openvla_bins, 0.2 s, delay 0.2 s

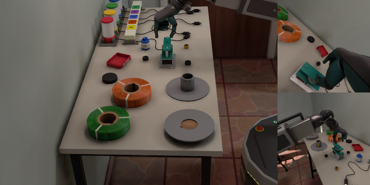R 107 -244 1779, 6 82 56, -100 2 7, 25, tips 15 17 122, 16 78 123, 6 36 86, -8 31 78, -18 32 69. Base. Camera 954, -6 -82 -57

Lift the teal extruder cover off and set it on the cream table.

129 137 134 128 128 129 69 128 128 128 128 128 128 128 128 128 128 128 128 128 128 128 128 128 128
